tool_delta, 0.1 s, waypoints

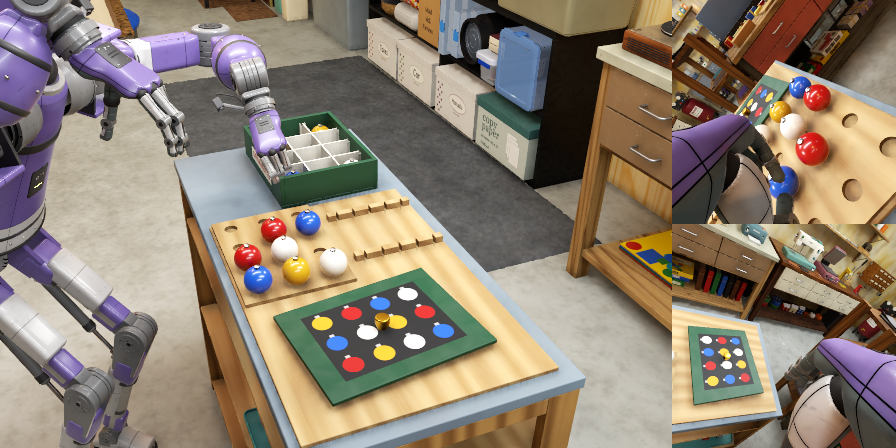R -278 418 905, 0 100 0, 96 0 -29, 96, tips 15 -12 123, 21 106 124, 4 106 125, -13 107 122. L -141 713 1319, 23 97 1, -21 3 98, 5, tips 17 -32 106, 18 -62 108, 7 -43 74, -10 -41 66. Base. Camera 825, -1 53 85, 100 2 0

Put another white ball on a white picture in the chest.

R500500499500500500500 L506443499502499504499t500501500i500500500m500500500r500500500 B500500500
